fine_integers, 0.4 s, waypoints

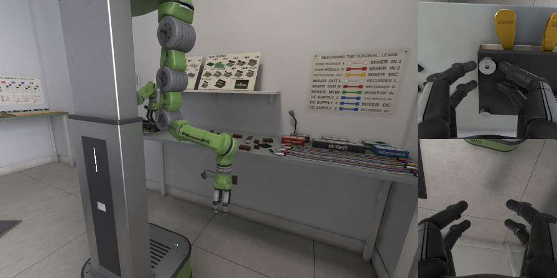R 36 -435 660, 0 0 -100, 98 22 0, 60, tips 18 -38 147, 18 38 147, -18 38 147, -18 -38 147. L 522 323 867, 7 -1 -100, 0 100 -1, 34, tips 19 25 146, 18 -25 147, -18 -25 147, -18 25 146. Base. Camera -608 -677 1107, 87 42 -24, 44 -90 2
3595,-43461,65996,19659,24490,22,6001,1844,-3814,14659,1842,3787,14676,-1842,3787,14676,-1842,-3789,14676,52226,32283,86704,-50,30751,-110,3413,1880,2505,14640,1842,-2508,14651,-1842,-2464,14659,-1842,2500,14643,0,0,0

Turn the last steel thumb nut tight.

3583,-43484,65981,19650,24494,-114,6088,1844,-3858,14664,1842,3821,14679,-1842,3822,14679,-1842,-3823,14679,51478,33647,86689,-13853,27522,496,3459,1881,2514,14638,1842,-2480,14647,-1842,-2447,14591,-1842,2483,14575,2,2,0
